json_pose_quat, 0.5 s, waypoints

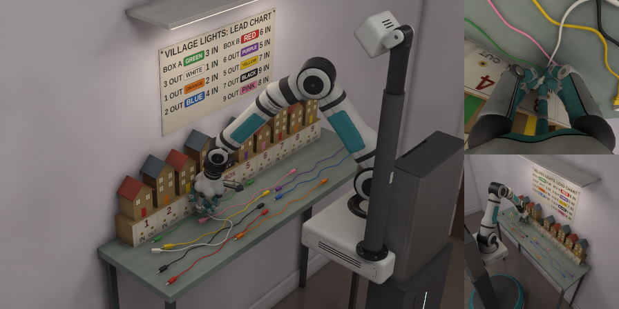R 564 218 900, 27 0 -96, 30 95 8, 16, tips 0 -16 147, 17 -5 147, 10 13 147, -6 14 146, -13 -7 146. Base. Camera -800 1597 2229, 58 -64 -50, -74 -67 1
{"arm": {"position": [0.564, 0.218, 0.900], "rotation": [0.136, 0.154, 0.978, 0.021], "gripper": 0.016, "thumb": [0.000, -0.016, 0.147], "index": [0.017, -0.005, 0.147], "middle": [0.010, 0.013, 0.147], "ring": [-0.006, 0.014, 0.146], "little": [-0.013, -0.007, 0.146]}, "base": [0.000, 0.000, 0.000]}

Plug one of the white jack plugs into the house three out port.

{"arm": {"position": [0.576, 0.219, 0.903], "rotation": [0.196, 0.153, 0.968, 0.033], "gripper": 0.019, "thumb": [0.000, -0.016, 0.146], "index": [0.013, -0.004, 0.146], "middle": [0.010, 0.013, 0.146], "ring": [-0.019, -0.008, 0.138], "little": [-0.009, 0.016, 0.138]}}
